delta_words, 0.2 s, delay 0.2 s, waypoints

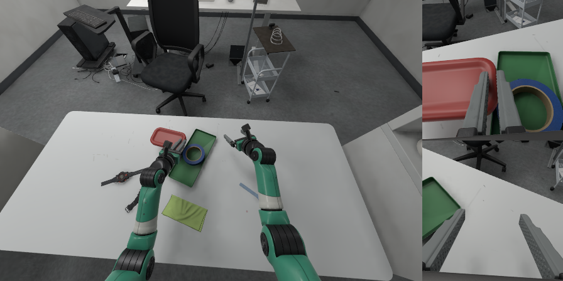R 114 598 349, -25 64 73, 95 1 32, 79. L -139 599 308, 23 52 82, 96 0 -27, 11. Base. Head 5 62. Camera 695, 0 89 47, 100 0 0

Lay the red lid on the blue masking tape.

R right 0 tipaway 0 L right 102 down 1 near 69 tipaway 1 cw 14 tipright 1 close 11 B500500499 E502500
